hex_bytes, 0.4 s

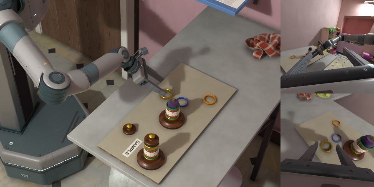R 110 1438 1430, 70 71 7, 10 0 -100, 75. L -34 1191 1770, -5 7 -100, -95 -32 2, 128. Camera 1510, 1 72 69, 100 -1 0

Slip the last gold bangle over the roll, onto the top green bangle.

7828069828058137E16AE8007FF8017FF800800000
